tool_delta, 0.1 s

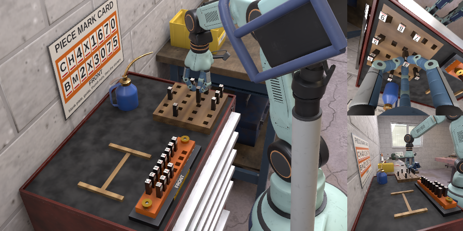R 67 821 1148, 0 100 0, -40 0 -92, 10, tips 0 -11 146, 13 6 147, -13 7 147. Base. Camera 933, -1 64 77, 100 2 0

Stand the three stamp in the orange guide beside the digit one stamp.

R502509458500500500490t500505498i490497495m510497495
